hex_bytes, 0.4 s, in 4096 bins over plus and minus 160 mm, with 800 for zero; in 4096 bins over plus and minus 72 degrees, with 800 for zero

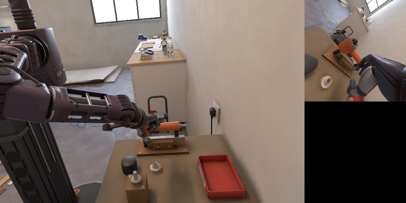R -36 377 530, 31 95 0, 21 -7 97, 15, tips 14 20 91, 14 59 91, 5 36 63, -8 34 55, -18 33 50. Base. Camera 524, -4 41 91, 100 9 0

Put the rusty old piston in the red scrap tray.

7D79075FE7A568A837CF0800800800800800800800800800800800800800800800800800800
